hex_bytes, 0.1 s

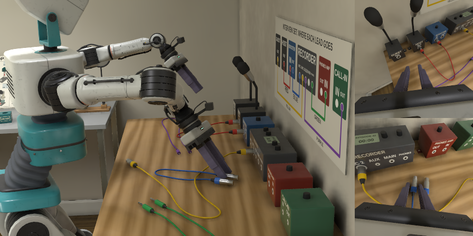R 118 580 1401, 53 81 -26, -44 0 -90, 29. L 66 444 1997, 61 76 -22, -33 -1 -94, 29. Base. Camera 598, -1 27 96, 100 4 0

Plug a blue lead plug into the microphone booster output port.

800800800800800800FFF800800800800800800C69800800800
